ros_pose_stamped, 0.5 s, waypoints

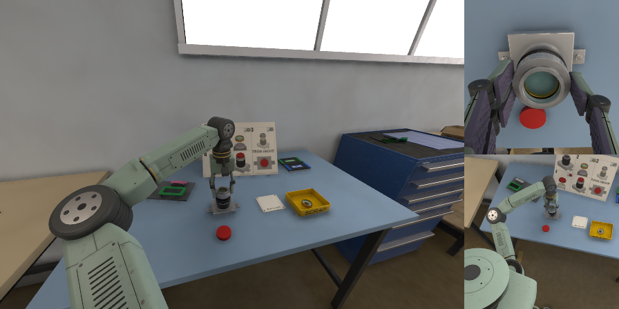R 735 -37 95, 0 0 -100, 8 -100 0, 56. Base. Camera 248 -11 475, 90 -11 -42, -13 -99 0
pose: {position: {x: 0.7349, y: -0.0366, z: 0.0948}, orientation: {x: -0.999, y: -0.040, z: -0.001, w: 0.001}}
gripper: {position: 0.0562}
base: {forward: 0.0000, left: 0.0000, turn_left: 0.000}

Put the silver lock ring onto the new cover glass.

pose: {position: {x: 0.7349, y: -0.0367, z: 0.0947}, orientation: {x: -0.957, y: 0.291, z: -0.001, w: 0.001}}
gripper: {position: 0.0468}
